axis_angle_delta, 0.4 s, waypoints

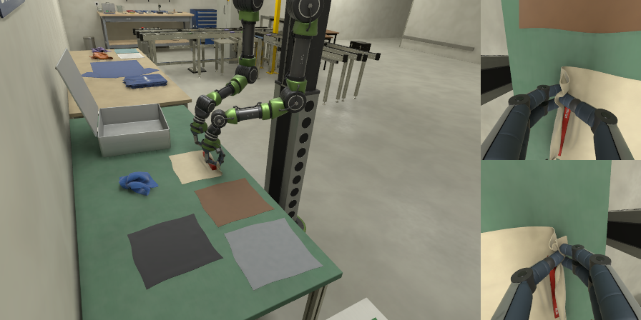R 376 -99 53, -26 0 -97, -96 4 26, 0, tips 0 -4 146, 12 7 147, -12 7 148. L 393 100 54, -27 1 -96, 96 -3 -27, 0, tips 0 6 141, 12 -6 145, -12 -7 144. Base. Camera 907 1238 817, -42 -75 -51, -88 47 4

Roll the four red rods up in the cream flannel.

right position: 2.4 0.0 -0.5; rotation: 0.01 1.00 0.00 11.6; thumb: 0.0 2.3 -1.3; index: 0.0 -1.8 -0.9; middle: 0.0 -2.0 -1.0
left position: 2.4 0.0 -0.5; rotation: 0.01 1.00 0.00 11.4; thumb: 0.0 -1.1 -0.5; index: 0.0 1.2 -0.5; middle: 0.0 1.1 -0.5
